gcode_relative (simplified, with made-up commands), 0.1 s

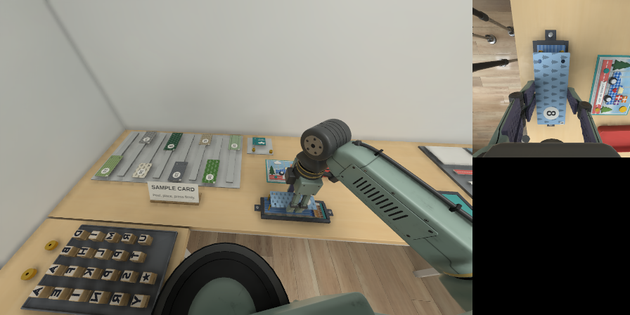R 444 -238 882, 1 -1 -100, 97 -26 1, 55. Base. Head -11 47. Camera 234 -15 1334, 67 -13 -73, -19 -98 0

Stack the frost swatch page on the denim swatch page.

G91 G1 X0.7 Y3.3 Z0.1 A0.0 B0.0 C0.0 S47.3
